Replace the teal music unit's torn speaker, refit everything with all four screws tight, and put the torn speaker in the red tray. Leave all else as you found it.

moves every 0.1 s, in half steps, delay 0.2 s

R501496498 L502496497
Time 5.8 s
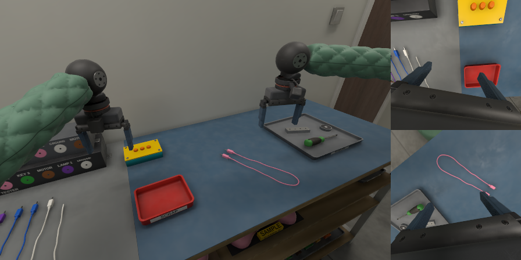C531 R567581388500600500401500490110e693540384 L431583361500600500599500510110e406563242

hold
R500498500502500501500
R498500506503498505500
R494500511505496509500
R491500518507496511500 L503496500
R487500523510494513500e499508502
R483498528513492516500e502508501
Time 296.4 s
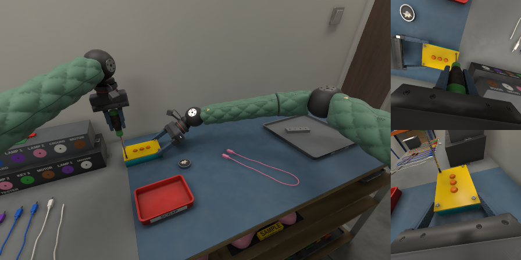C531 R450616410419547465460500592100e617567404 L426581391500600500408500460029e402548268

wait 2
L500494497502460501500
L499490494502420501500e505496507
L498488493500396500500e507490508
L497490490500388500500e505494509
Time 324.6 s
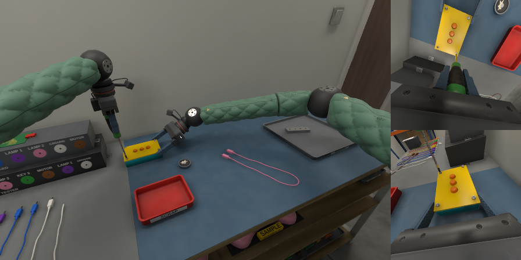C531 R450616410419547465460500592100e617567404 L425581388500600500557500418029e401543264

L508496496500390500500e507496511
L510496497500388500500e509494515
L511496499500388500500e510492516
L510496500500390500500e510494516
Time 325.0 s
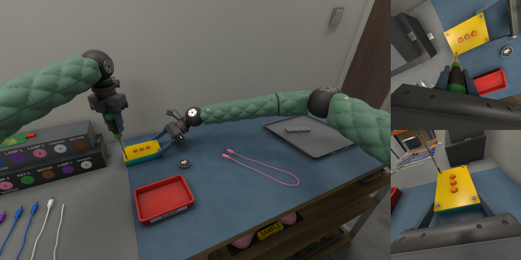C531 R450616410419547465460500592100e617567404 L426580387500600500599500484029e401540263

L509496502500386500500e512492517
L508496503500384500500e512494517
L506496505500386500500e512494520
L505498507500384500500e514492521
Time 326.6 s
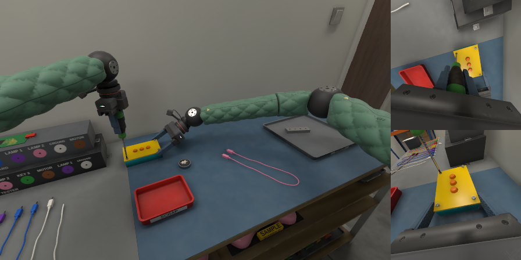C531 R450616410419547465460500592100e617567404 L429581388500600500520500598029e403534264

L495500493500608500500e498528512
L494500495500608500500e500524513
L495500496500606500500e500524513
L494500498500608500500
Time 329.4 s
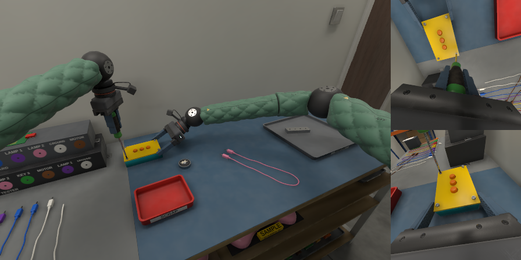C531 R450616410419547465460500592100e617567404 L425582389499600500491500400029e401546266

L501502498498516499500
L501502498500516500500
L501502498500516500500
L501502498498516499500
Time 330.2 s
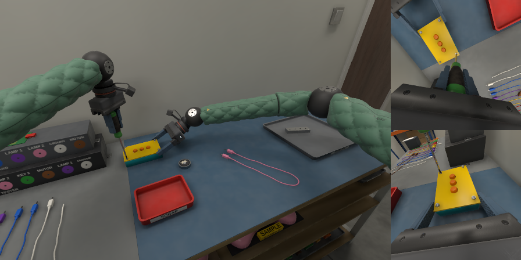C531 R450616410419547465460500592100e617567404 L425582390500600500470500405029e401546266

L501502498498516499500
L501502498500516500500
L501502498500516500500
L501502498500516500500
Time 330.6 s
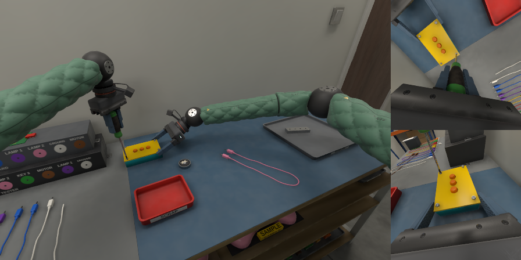C531 R450616410419547465460500592100e617567404 L425582390500600500461500408029e401546267

L501502498498518499500
L503502500498518499500e508506516
L503502500500516500500
L501502498500516500500
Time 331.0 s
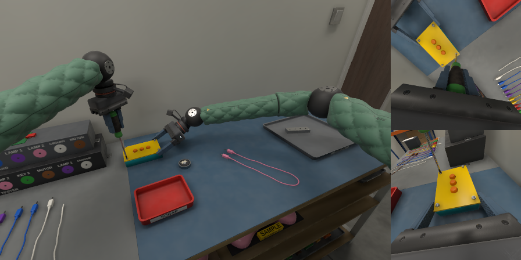C531 R450616410419547465460500592100e617567404 L425582390500600501451500413029e401547267

L501502498500516500500
L501502498500516500500
L503502500500516500500
L501502498498516499500
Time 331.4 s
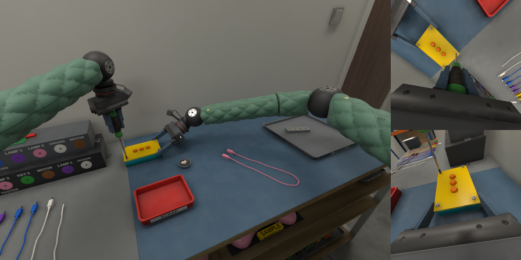C531 R450616410419547465460500592100e617567404 L425582390500600501442500418029e401547267

L501502498498518499500
L501502498500518500500
L501496498500498500500
hold
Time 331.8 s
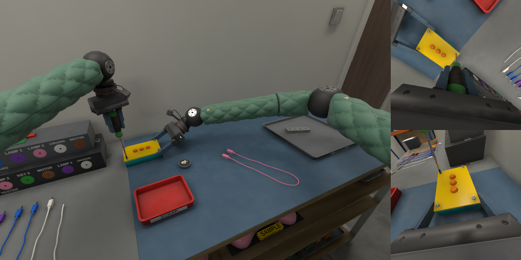C531 R450616410419547465460500592100e617567404 L425582390500600500435500424029e401547267

hold
hold
hold
L501498498500506500500
L501500498500516500500
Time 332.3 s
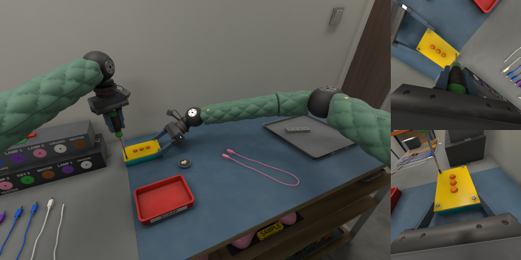C531 R450616410419547465460500592100e617567404 L425582390500600500435500424029e401547267

L503500500500526500500
L503502500500532500500
L503502500500536500500e508508516
L503502500500538500500
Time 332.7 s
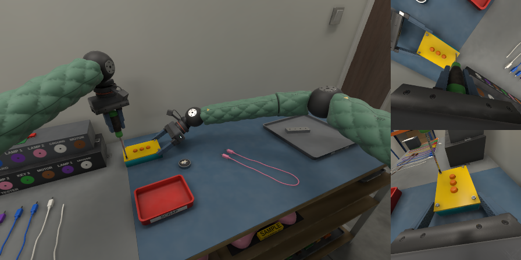C531 R450616410419547465460500592100e617567404 L425582391500600500426500433029e401548267

L503502500500530500500
L503502500500520500500
L503502500500516500500
L503502500500516500500
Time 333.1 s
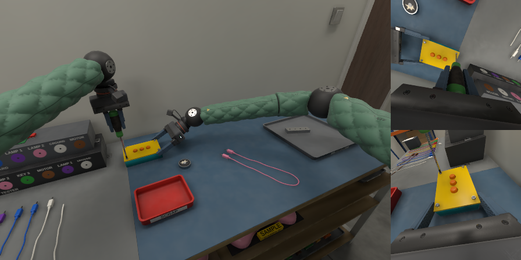C531 R450616410419547465460500592100e617567404 L426582391500600500414500450029e401548268

L503502500500516500500
L504502498500514500500
L501496498500498500500
hold
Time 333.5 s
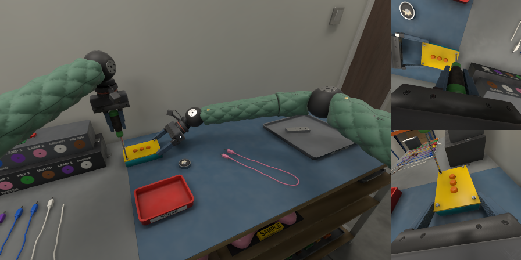C531 R450616410419547465460500592100e617567404 L426582391500600500409500458029e402548268

hold
hold
hold
L500494497500490500500
L500492497500480500500
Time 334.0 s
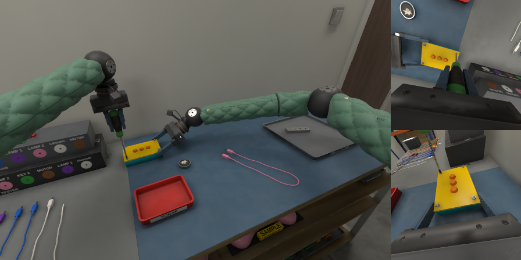C531 R450616410419547465460500592100e617567404 L426582391500600500410500456029e402549268

L500490497502470501500
L499486494502456501500e505498509
L499478494500428500500e508490509
L499472494500404500500e510486513
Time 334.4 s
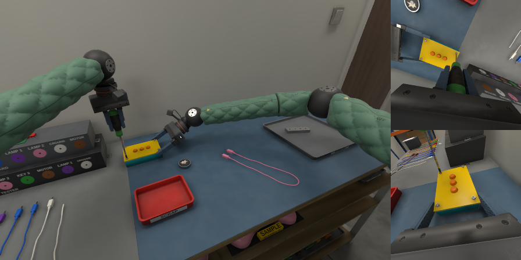C531 R450616410419547465460500592100e617567404 L425581391500600500419500442029e402548268

L503478500500394500500e512490517
L508488503500390500500e512494520
L514496508500390500500e516496525
L517496514500390500500e518498529
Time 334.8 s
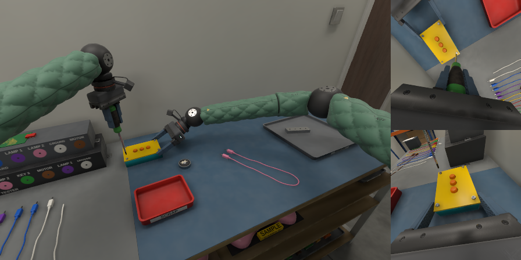C531 R450616410419547465460500592100e617567404 L425577390500600500474500404029e402544267

L523496519500390500500e523494536
L528496522500388500500e524496537
L532496528500390500500e529496544
L535498530500390500500e533494549
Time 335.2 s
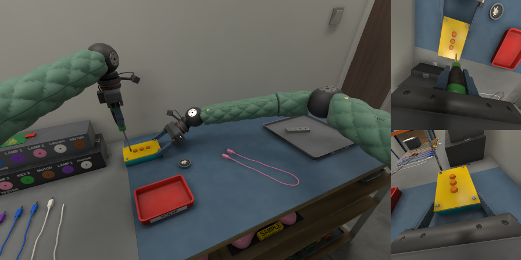C531 R450616410419547465460500592100e617567404 L429577394500600500551500414029e404542271

L537496534500390500500e536494551
L538496536502390501500e537494550
L538496538502388501500e540496552
L538496538500390500500e543494555
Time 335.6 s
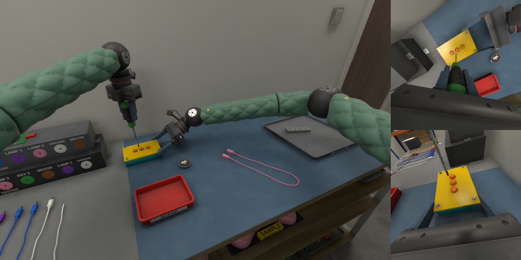C531 R450616410419547465460500592100e617567404 L436577401500600499597500476029e409539277

L538496538501392498500e543496555
L534498537500390500500e544498553
L530496537500390500500e544498548
L528496535502388501500e544498548
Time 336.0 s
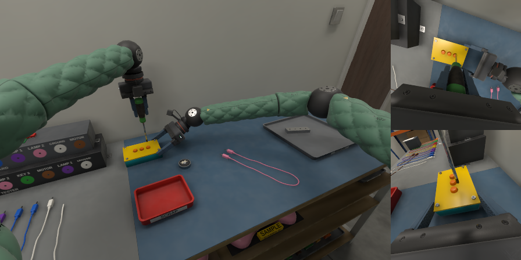C531 R450616410419547465460500592100e617567404 L444577410500600500586500552029e417535285

L522496530502388501500e540498542
L518496525502390501500e537500537
L511496519501390498500e532500533
L506500515501388498500e527502527
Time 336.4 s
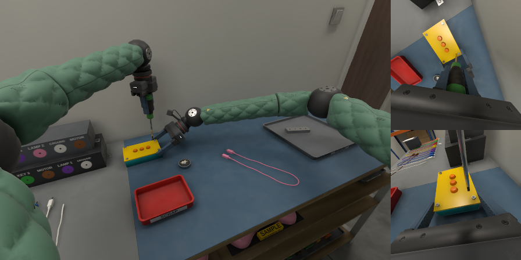C531 R450616410419547464460500592100e617567404 L449577417500600500531500595029e424532292

L498504509500390500500e523502523
L499508504502396501500e518504522
L497506500502432501500e513508518
hold
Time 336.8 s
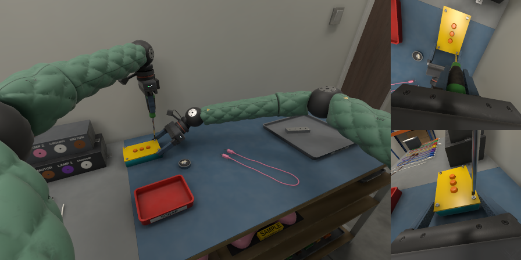C531 R450616410419547464460500592100e617567404 L450578421501600500447500585029e428530295

hold
L500496497500500500500
hold
hold
hold
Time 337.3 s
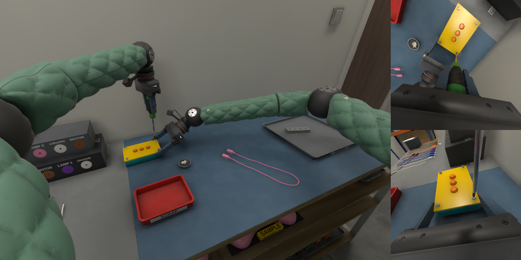C531 R450616410419547464460500592100e617567404 L450579421500600500430500572029e428529295

hold
hold
hold
L497496495
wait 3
L500504497
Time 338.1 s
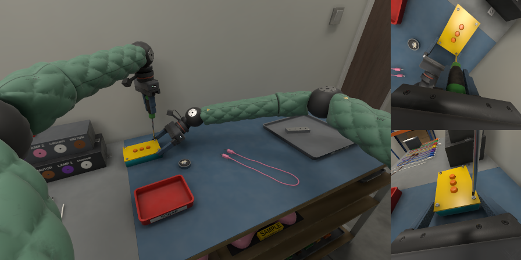C531 R450616410419547464460500592100e617567404 L450579421500600500430500572029e428529295

L498508499
L498510499
L500504497500506500500
L501502496500542500500
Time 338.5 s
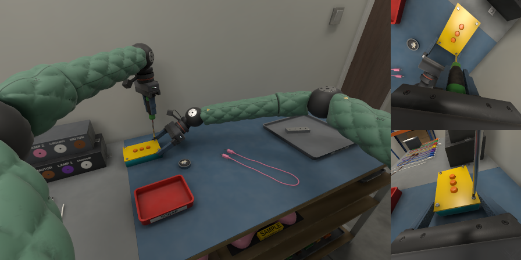C531 R450616410419547464460500592100e617567404 L449580421500600500430500572029e428529295

L502502491500582500500e503528515
L502502491500604500500e502528514
L500502490500608500500e500530513
L499502492500610500500e502530514
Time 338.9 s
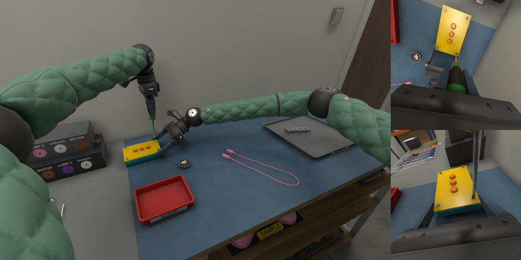C531 R450616410419547464460500592100e617567404 L450580420500600500462500593029e427531295

L497502490500612500500
L496502492500612500500e502530514
L495502491500610500500e500528510
L493500492500608500500e501528511
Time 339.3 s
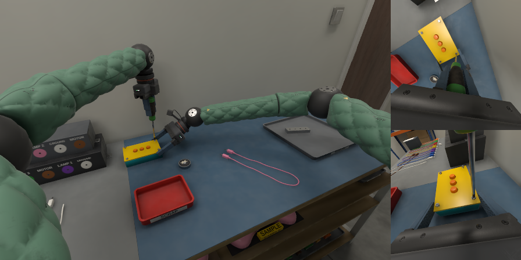C531 R450616410419547464460500592100e617567404 L450580419500600500539500592029e425534295

L493500492500610500500e503528512
L494500495500610500500e506526515
L492500497500602500500e506524512
L495500496500568500500
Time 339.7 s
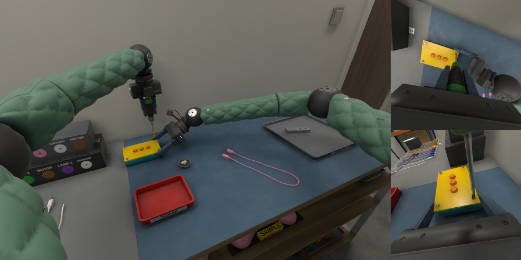C531 R450616410419547464460500592100e617567404 L449581418500600500592500539029e424537294

hold
L500500497
hold
L500500497502508501500
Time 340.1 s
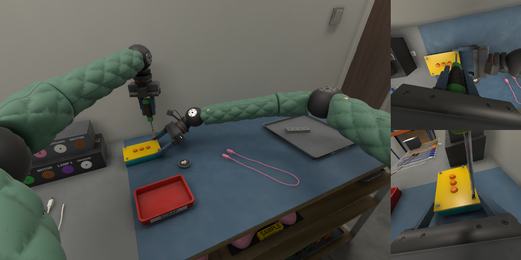C531 R450616410419547464460500592100e617567404 L448581418500600499600500500029e423539294

L498500499502544501500
L496500499500582500500e509522515
L494500501500604500500
L494500501501608498500e509522515
L496500502501610498500
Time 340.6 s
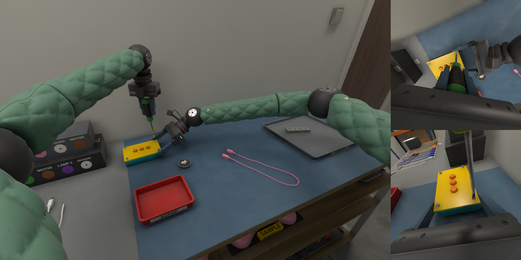C531 R450616410419547464460500592100e617567404 L448581418500600499596500471029e423540295

L496500502501608498500e510520516
L498500503500612500500
L500500503501612498500
L500500503500610500500e515518520
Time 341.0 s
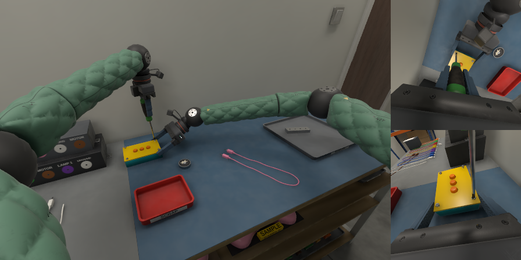C531 R450616410419547464460500592100e617567404 L447581419500600499549499413029e423542295

L502500501501610498500
L503500502501610498500
L503500502500610500500e515520520
L504500501500608500500
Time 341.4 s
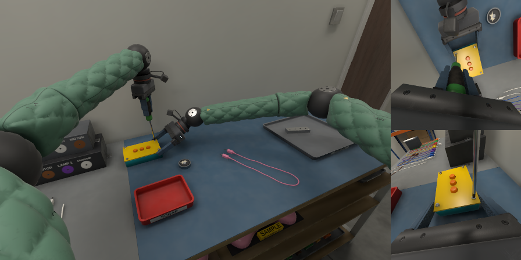C531 R450616410419547464460500592100e617567404 L447581420499600500473500404029e424543296

L506500499500600500500e513516518
L501500498498566499500
L500500497498526499500
hold
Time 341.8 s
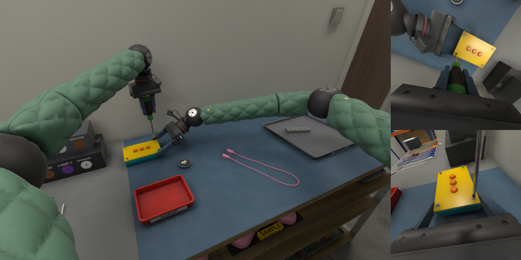C531 R450616410419547464460500592100e617567404 L447581421499600501413500450029e424545297

hold
L497494495500460500500
L493490492500420500500e510500510
L492488491500394500500e509494507
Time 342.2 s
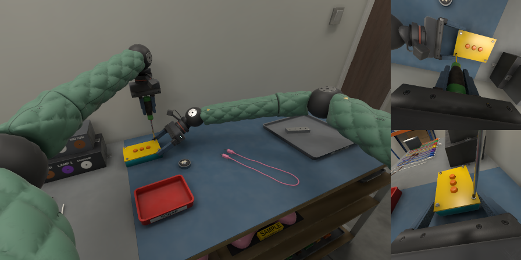C531 R450616410419547464460500592100e617567404 L447581421500600500408500461029e424545298

L495490491499388502500e511496509
L497494490500388500500e508504509
L497496490500390500500e508504509
L497496490500390500500e508504509
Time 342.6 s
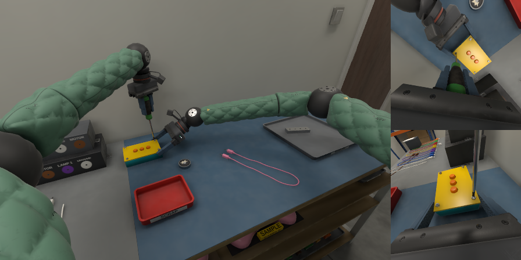C531 R450616410419547464460500592100e617567404 L446580420500600500453500412029e424543296

L500496490500388500500e508502509
L503498490500390500500e508502509
L503496490500392500500e508504509
L505496491500388500500e510502510
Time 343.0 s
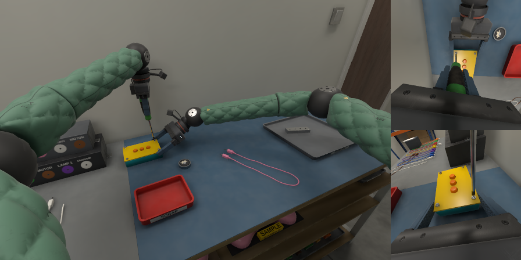C531 R450616410419547464460500592100e617567404 L446580419499600500531500405029e423542295

L506496492500388500500e511500512
L508496493500390500500e511500512
L508496496501390498500e511500512
L507496498501388498500e513500513
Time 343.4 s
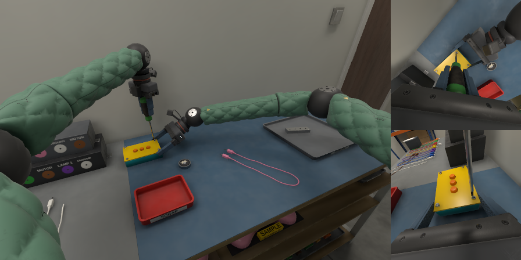C531 R450616410419547464460500592100e617567404 L447580418500600499589500455029e422539294

L507498498500386500500
L508496499500382500500e516500518
L507496501500384500500
L506494502500382500500e519496518
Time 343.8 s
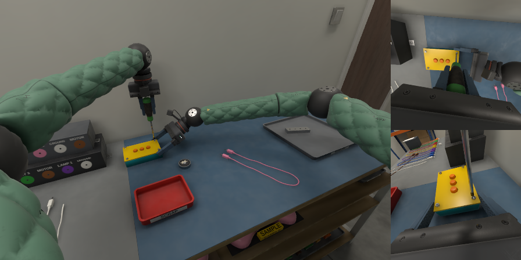C531 R450616410419547464460500592100e617567404 L448580418500600500594500534029e423537294

L503498502500386500500
L502496504502384501500e519496518
L499498504502386501500
L499498504500382500500e521496519
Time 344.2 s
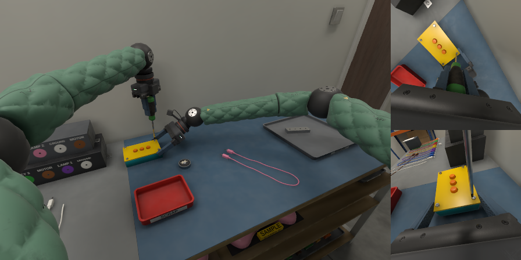C531 R450616410419547464460500592100e617567404 L450579419500600500538500593029e425534294

L498506506500384500500
L499506502500434500500
L501506496502520501500e506520512
L502506491501588498500
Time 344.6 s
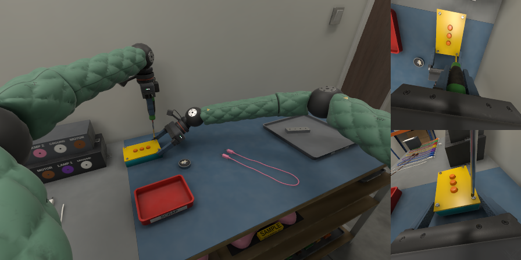C531 R450616410419547464460500592100e617567404 L450580420500600500457500590029e427531295

L500506490501612498500e497532510
L499506489500616500500e498530512
L497506490500616500500e498532512
L495506491498620499500e498536512
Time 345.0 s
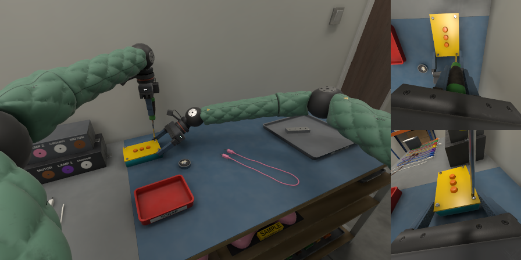C531 R450616410419547464460500592100e617567404 L450580419500600500496500600029e426533295

L493506492498618499500e500532513
L493506492498618499500e501530511
L493506492500616500500e500534513
L494506495498618499500e505532517
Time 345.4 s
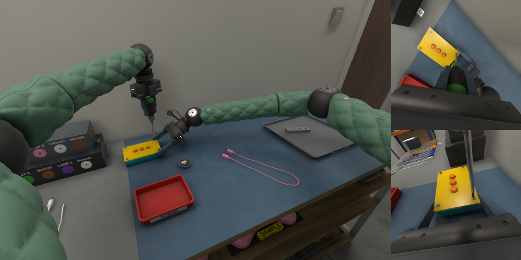C531 R450616410419547464460500592100e617567404 L449580418500600500571500570029e424536294

L492506497498620499500e506530518
L494506498498620499500e508528519
L492502497500614503500
L494502498500618503500e509524517
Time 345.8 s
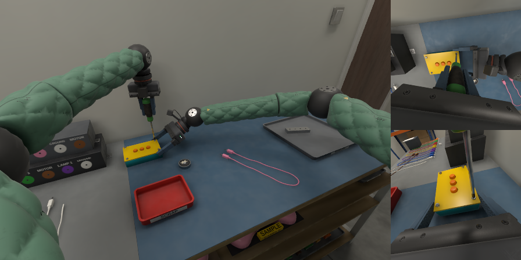C531 R450616410419547464460500592100e617567404 L448580418501600500600499495029e423539294

L494502501499618502500
L495502503499616502500e515522522
L496502502500618500500
L498502503500616500500e514520521
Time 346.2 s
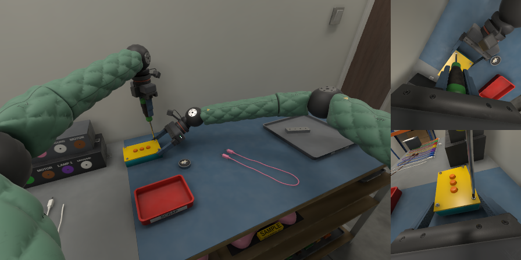C531 R450616410419547464460500592100e617567404 L447580418500600500565500424029e422542294

L500502503500618500500
L502502504499618502500e518520525
L502502501500614500500
L503502500498616499500e515520520
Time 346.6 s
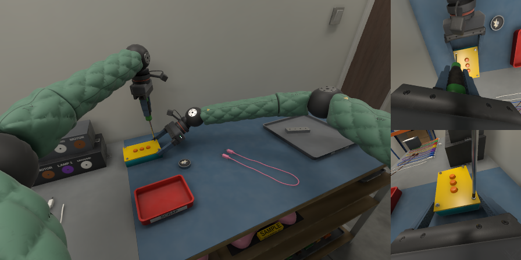C531 R450616410419547464460500592100e617567404 L446581420500600500487500401029e423543296

L503502500498618499500
L504502498499594502500
L502500497500550500500
hold
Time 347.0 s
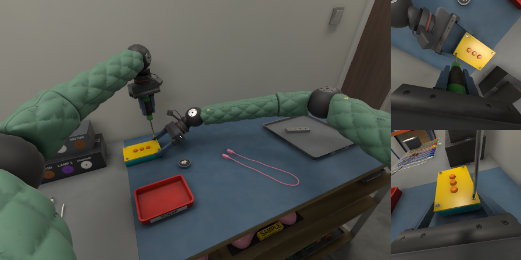C531 R450616410419547464460500592100e617567404 L447581421500600501419500442029e424545297

L498500496498502499500
Le515504517
hold
hold
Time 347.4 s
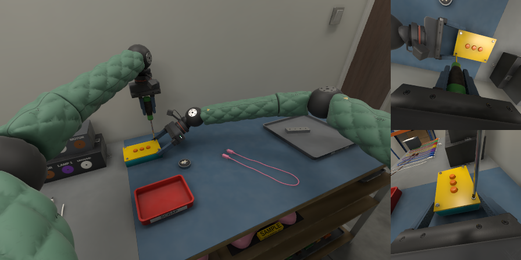C531 R450616410419547464460500592100e617567404 L447581421500600501408500461029e424546297

hold
L497494495498460499500
L494490495498420499500
L493488492500396500500e512498514
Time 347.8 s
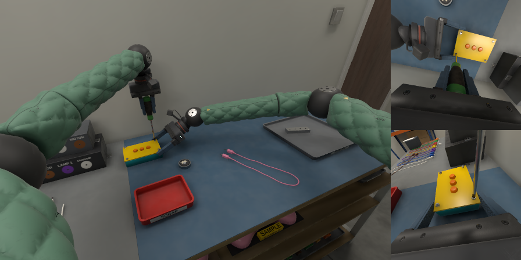C531 R450616410419547464460500592100e617567404 L447581421500600501408500461029e424545297

L495492491499390502500e511494509
L496494489500386500500e506498505
L497496490500388500500e508502509
L499494489500390500500e507502508
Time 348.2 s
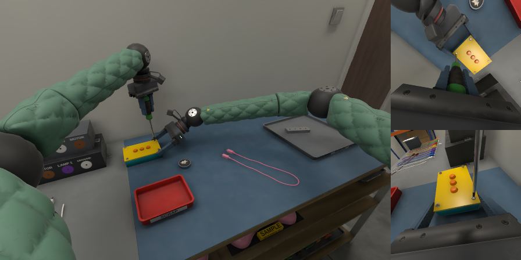C531 R450616410419547464460500592100e617567404 L446580420500600500452500412029e424543296

L502496488500390500500e507504508
L503498490500390500500e508504509
L505498491500390500500e510502510
L506496492500390500500e511498512
